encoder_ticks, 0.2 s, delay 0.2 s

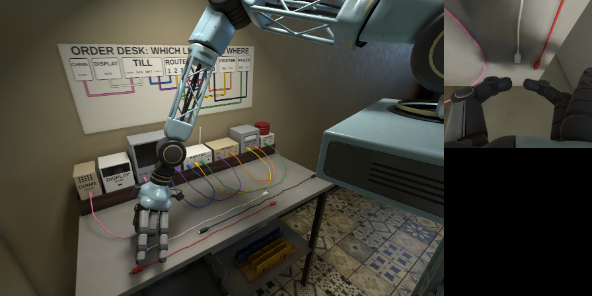R joints -3 69 29 107 -56 -2 -102, 591 405 876, 2 50 -87, -98 16 7, 20, tips 0 -23 158, 30 124 157, 0 20 160, -30 125 157. Torso joints 734. Base. Camera 67 530 1366, 68 -62 -40, -68 -73 -2
2017,2832,2380,3262,1414,2023,891,20,0,-23,158,30,124,157,0,20,160,-30,125,157,734,0,0,2048

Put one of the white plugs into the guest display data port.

1985,2857,2338,3243,1418,1991,892,21,0,-24,158,30,125,157,0,20,160,-30,125,157,734,0,0,2048
